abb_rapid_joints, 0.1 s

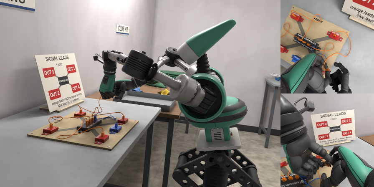R joints 135 35 -113 127 -137 64 -30, 533 23 122, 38 59 -71, 89 -43 11, 37, tips 15 11 113, 15 83 114, 6 44 74, -10 41 64, -22 40 58. L joints 131 31 -106 90 118 -80 121, 526 17 125, -23 -68 -69, -34 -61 72, 0, tips 18 -36 106, 19 -55 108, 7 -45 62, -10 -43 56, -22 -42 51. Torso joints 160. Base. Camera 39 1367 419, 24 -95 -19, -96 -26 8
T_ROB_R: MoveAbsJ [134.7,35.5,-113.1,127.3,-136.6,64.0,-30.4], vmax, fine, tool0;
T_ROB_R: g_MoveTo 37.1;
T_ROB_R: Set_thumb [14.9,11.2,112.6];
T_ROB_R: Set_index [15.3,82.9,114.2];
T_ROB_R: Set_middle [6.5,43.6,73.6];
T_ROB_R: Set_ring [-9.9,40.9,64.0];
T_ROB_R: Set_little [-21.9,40.3,57.6];
T_ROB_L: MoveAbsJ [131.5,31.3,-105.6,90.4,118.5,-80.4,121.3], vmax, fine, tool0;
T_ROB_L: g_MoveTo 0.0;
T_ROB_L: Set_thumb [17.8,-36.3,106.4];
T_ROB_L: Set_index [18.8,-54.8,108.3];
T_ROB_L: Set_middle [6.6,-44.9,62.4];
T_ROB_L: Set_ring [-10.0,-43.4,55.6];
T_ROB_L: Set_little [-21.8,-41.6,51.0];
Set_torso [159.6];
Set_base [0.0,0.0,0.0];

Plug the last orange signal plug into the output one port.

T_ROB_R: MoveAbsJ [134.7,35.7,-113.1,127.6,-136.7,64.0,-30.4], vmax, fine, tool0;
T_ROB_R: g_MoveTo 37.5;
T_ROB_R: Set_thumb [14.5,10.3,113.6];
T_ROB_R: Set_index [15.5,83.0,113.7];
T_ROB_R: Set_middle [6.5,43.7,73.8];
T_ROB_R: Set_ring [-10.0,40.5,64.6];
T_ROB_R: Set_little [-22.0,40.5,57.7];
T_ROB_L: g_MoveTo 0.2;
T_ROB_L: Set_thumb [21.0,-58.1,91.7];
T_ROB_L: Set_index [23.8,-33.9,91.3];
T_ROB_L: Set_middle [6.7,-44.9,62.3];
T_ROB_L: Set_ring [-10.1,-43.7,55.3];
T_ROB_L: Set_little [-21.2,-40.8,51.3];
